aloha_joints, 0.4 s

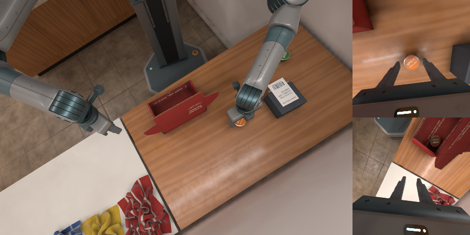R joints 82 51 -89 102 -97 85 -75, 605 -313 222, 0 0 -100, 81 59 0, 38. L joints 65 26 -87 71 68 -74 58, 700 193 32, 6 2 -100, -19 98 1, 80. Torso joints 838. Base. Camera 869 -17 922, -30 -7 -95, 29 94 -16
[1.136, 0.459, -1.511, 1.234, 1.179, -1.286, 1.012, 0.62, 1.428, 0.891, -1.555, 1.778, -1.686, 1.491, -1.308, 0.30, 0.838, 0.000, 0.000, 0.000]

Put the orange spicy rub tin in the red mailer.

[1.115, 0.448, -1.513, 1.205, 1.164, -1.260, 1.001, 0.62, 1.428, 0.891, -1.555, 1.778, -1.686, 1.491, -1.307, 0.30, 0.838, 0.000, 0.000, 0.000]
